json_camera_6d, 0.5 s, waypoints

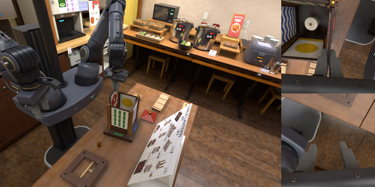R -386 70 594, -11 78 61, 0 62 -79, 42. L -136 -23 832, -11 78 61, -96 -25 14, 4. Base. Camera 772, 11 -78 -61
{"right": {"position": [-0.386, 0.070, 0.594], "rotation": [0.994, 0.092, 0.067, -0.004, 0.617, -0.787], "gripper": 0.042}, "left": {"position": [-0.136, -0.023, 0.832], "rotation": [-0.262, 0.571, -0.778, -0.958, -0.248, 0.141], "gripper": 0.004}, "base": [0.000, 0.000, 0.000]}

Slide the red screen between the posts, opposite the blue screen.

{"right": {"position": [-0.386, 0.070, 0.594], "rotation": [0.994, 0.092, 0.067, -0.004, 0.617, -0.787], "gripper": 0.042}, "left": {"position": [-0.141, 0.016, 0.862], "rotation": [-0.261, 0.571, -0.778, -0.959, -0.247, 0.141], "gripper": 0.006}, "base": [0.000, 0.000, 0.000]}
